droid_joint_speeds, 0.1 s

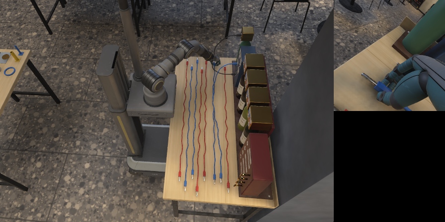R joints -47 72 13 69 96 -32 -59, 438 448 12, 0 17 -99, 100 3 0, 10, tips 12 27 104, 17 49 105, 3 50 104. Torso joints 576. Base. Camera 271 -875 1476, -9 52 -85, 100 8 -5

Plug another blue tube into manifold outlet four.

[-0.03, -0.23, 0.06, 0.23, 0.09, -0.16, 0.14, 1.00, 0.000, 0.000, 0.000, 0.000, 0.000, 0.000, 0.000, 0.000, 0.000, 0.000, 0.000, 0.000, 0.00]
